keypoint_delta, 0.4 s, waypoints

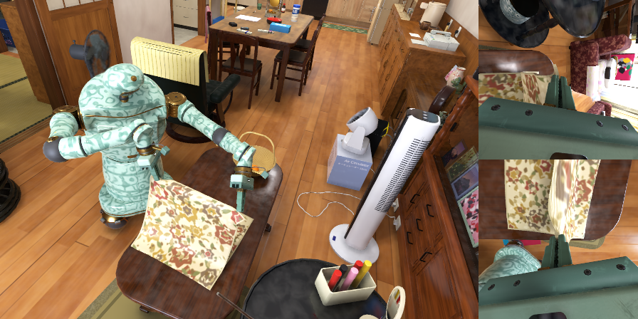R -265 804 869, 22 97 -8, -11 -6 -99, 3. L 73 802 723, -3 67 -74, -49 -65 -58, 3. Camera 1598, 5 62 78, 100 -9 0

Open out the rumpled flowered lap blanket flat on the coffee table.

R500500501497500495498500504 L501499501502504502498498497
